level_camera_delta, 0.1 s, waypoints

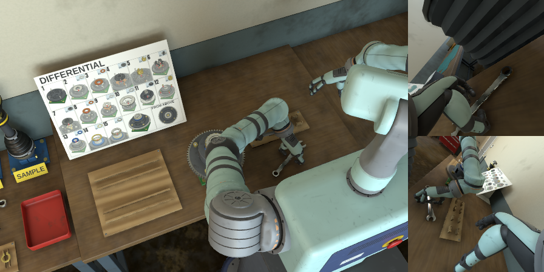R 383 1027 787, -1 100 0, -99 -1 15, 81, tips 13 -8 104, 18 86 105, 4 86 105. L 274 1181 633, 4 100 1, -76 2 66, 19, tips 14 -17 91, 14 -62 92, 5 -36 62. Base. Camera 1180, -1 85 52, 100 1 0

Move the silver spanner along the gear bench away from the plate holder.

R499500500500501499499t500500501i501499500m500500500 L500497500500499499502t500503500i500497500m500500500 B499500500
